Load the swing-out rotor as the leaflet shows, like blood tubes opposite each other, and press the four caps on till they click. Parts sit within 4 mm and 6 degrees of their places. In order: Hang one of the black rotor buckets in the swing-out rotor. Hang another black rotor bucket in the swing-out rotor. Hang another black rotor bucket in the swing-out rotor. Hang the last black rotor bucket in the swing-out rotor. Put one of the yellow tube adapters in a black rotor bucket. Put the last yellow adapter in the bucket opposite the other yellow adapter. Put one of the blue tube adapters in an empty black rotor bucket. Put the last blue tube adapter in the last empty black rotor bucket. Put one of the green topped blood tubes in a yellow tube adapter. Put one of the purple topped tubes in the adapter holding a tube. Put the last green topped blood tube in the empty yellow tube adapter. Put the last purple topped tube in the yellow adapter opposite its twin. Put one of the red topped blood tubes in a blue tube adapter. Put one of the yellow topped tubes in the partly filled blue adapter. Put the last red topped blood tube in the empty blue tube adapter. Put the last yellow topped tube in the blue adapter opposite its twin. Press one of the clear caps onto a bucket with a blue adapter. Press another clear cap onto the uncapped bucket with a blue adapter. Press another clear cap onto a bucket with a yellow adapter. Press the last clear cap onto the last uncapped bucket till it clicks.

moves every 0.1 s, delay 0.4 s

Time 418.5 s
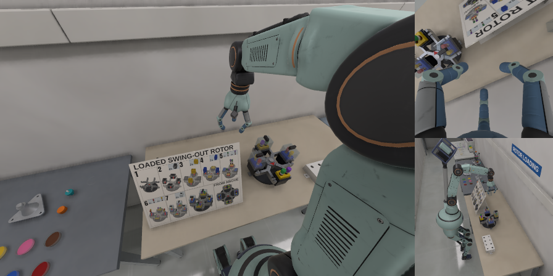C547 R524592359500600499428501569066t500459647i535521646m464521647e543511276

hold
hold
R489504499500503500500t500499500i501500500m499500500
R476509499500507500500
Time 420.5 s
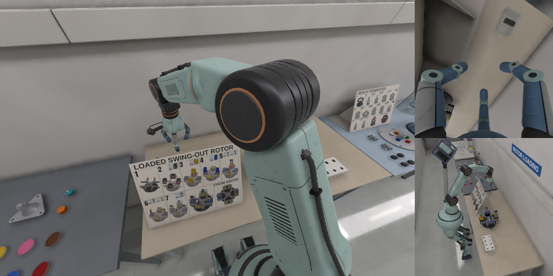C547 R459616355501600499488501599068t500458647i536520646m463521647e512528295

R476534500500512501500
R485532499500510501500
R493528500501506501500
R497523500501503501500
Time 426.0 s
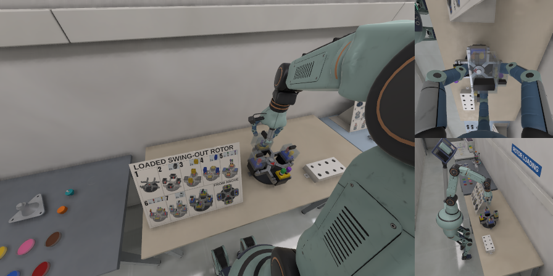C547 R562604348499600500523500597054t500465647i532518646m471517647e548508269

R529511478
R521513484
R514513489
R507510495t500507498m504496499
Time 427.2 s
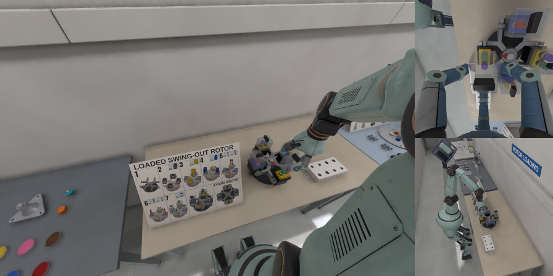C547 R585615331500600500523501597054t500466647i531518646m470517647e549507266

R501513501
R500518500502500499500
R499520497505500498500
R498519494507500498500
R497516494507500498500
R498513495507500498500
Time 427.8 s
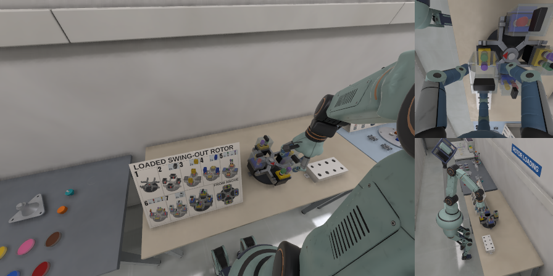C547 R586619332500600500524500597054t500466647i531518646m470517647e550508268

R499510497
R500507499
R501504502
R502502503
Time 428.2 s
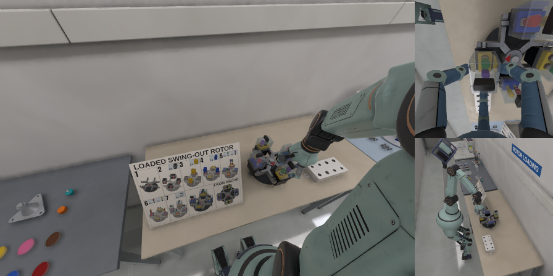C547 R585627330503600509524490597054t500466647i531518646m470517647e549508267

R503501504497500501500
R502502505493500502500
R501504505492500502500
R501504504493500502500
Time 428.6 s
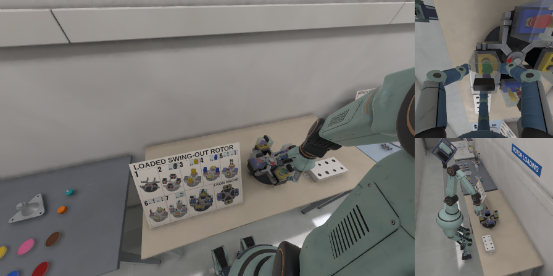C547 R585630330504599512524488596054t500466647i531518646m470517647e550508268

R500502502496500501500
R500502500
R500503499
R500504499
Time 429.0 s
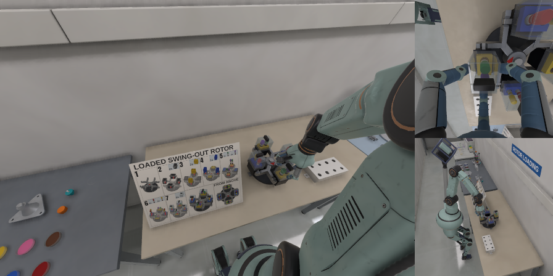C547 R586631331501600502524498597054t500466647i531518646m470517647e553510275

hold
hold
R500498500
R500494500
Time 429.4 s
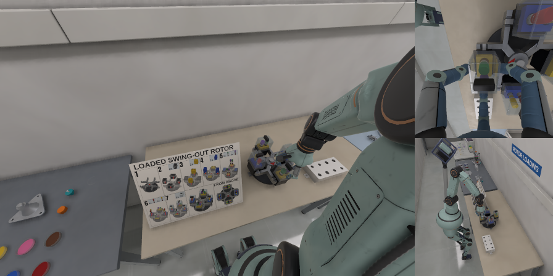C547 R586632332501600500524500597054t500466646i531518646m470517647e554510276

R500494500
R500496500
R500498500
hold
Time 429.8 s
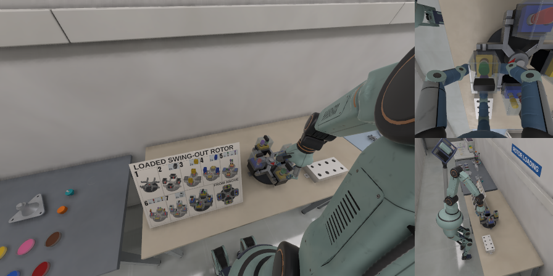C547 R586631331501600500524500597054t500466646i531518646m470517647e553510275

hold
R500500500
R500502500
R500502500
R500501500t500505499i495495499m504498499
Rt500502500i498498500m501499500
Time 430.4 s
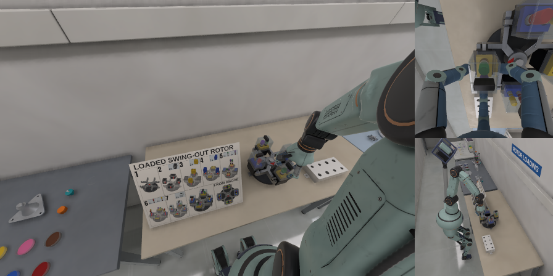C547 R586630332501600500524500597054t500466646i531518646m470517647e553510275

Rt500499500i501501500m499501500
Rt500497500i503502500m497501500
Rt500495500i504502500m495502500
R500500500t500494500i505502500m495503500
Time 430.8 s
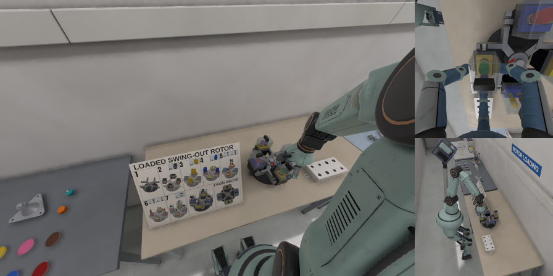C547 R586631332501600500524500597054t500465647i531518646m470517647e554510275

Rt500496500i502501500
hold
hold
hold
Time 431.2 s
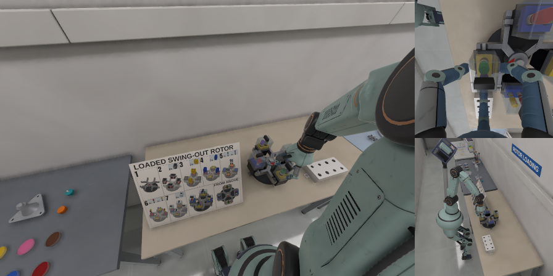C547 R586631332501600500524500597062t500461647i534520647m467518647e554510275

R500493500
R500484498
R502473492
R503465487
R503461486
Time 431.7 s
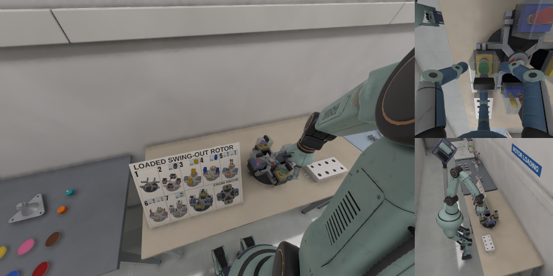C547 R586631332501600500524500597067t500458647i536521647m464520647e553510275

R503462488
R503470492
R502481495
R501490498
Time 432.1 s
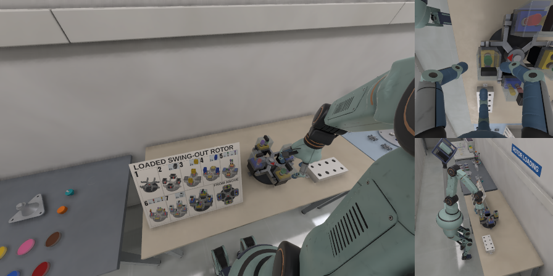C547 R587618328501600500524499597067t500458647i536521647m464520647e548507264

hold
R500500500
hold
hold
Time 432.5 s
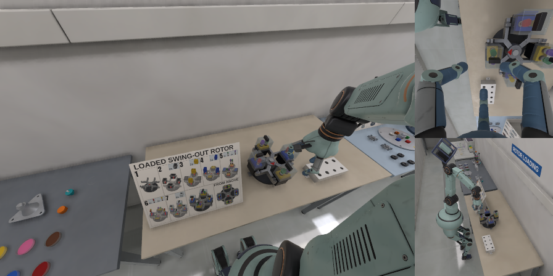C547 R588607325501600500524499597067t500458647i536521647m464520647e545506258

hold
hold
hold
hold
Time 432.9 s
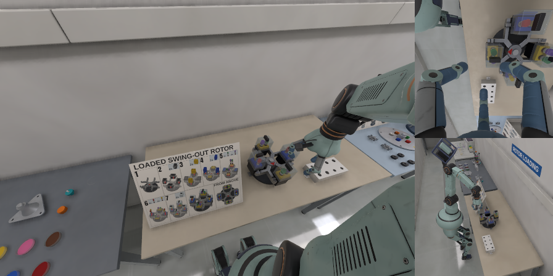C547 R588606324501600500524500597067t500458647i536521647m464520647e545506258

hold
hold
hold
hold
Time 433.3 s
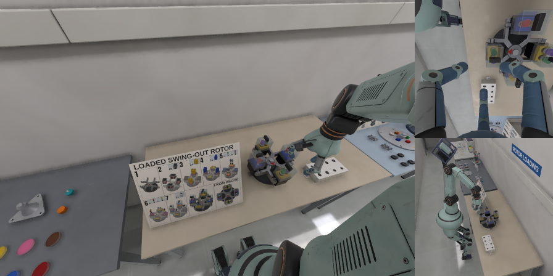C547 R588606324501600500524500597067t500458647i536521647m464520647e545506258

done
